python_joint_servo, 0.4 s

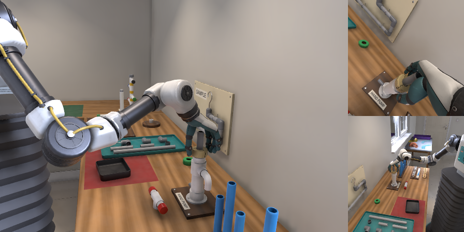R joints 12 38 99 29 -73 17, 497 -440 993, 0 1 -100, 98 -19 0, 63, tips 15 8 125, 21 86 126, 4 85 126, -13 86 122, -27 88 109. Torso joints 458. Base. Camera -121 -944 1313, 68 69 -26, 72 -69 3
arm.servo_j([0.209, 0.658, 1.734, 0.504, -1.283, 0.297])
arm.gripper.move(0.063)
arm.move_thumb(0.015, 0.008, 0.125)
arm.move_index(0.021, 0.086, 0.126)
arm.move_middle(0.004, 0.085, 0.126)
arm.move_ring(-0.013, 0.086, 0.122)
arm.move_little(-0.027, 0.088, 0.109)
torso.move(0.458)
base.move(0.000, 0.000, 0.000)

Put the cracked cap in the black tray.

arm.servo_j([0.217, 0.655, 1.728, 0.506, -1.291, 0.281])
arm.gripper.move(0.047)
arm.move_thumb(0.015, 0.019, 0.125)
arm.move_index(0.021, 0.075, 0.126)
arm.move_middle(0.004, 0.073, 0.126)
arm.move_ring(-0.013, 0.074, 0.122)
arm.move_little(-0.027, 0.076, 0.109)
